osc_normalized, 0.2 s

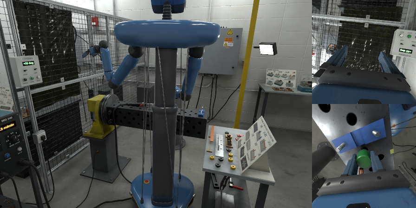R 436 -12 204, 0 0 -100, -90 43 0, 40. L 346 677 669, 46 78 -42, -86 50 0, 94. Base. Camera -1322 13 791, 95 4 -31, 4 -100 1

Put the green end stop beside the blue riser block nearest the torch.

[-0.008, 0.003, -0.019, -0.001, -0.007, 0.000, 0.37, 0.000, 0.000, 0.000, 0.000, 0.000, 0.000, -1.00, 0.000, 0.000, 0.000]
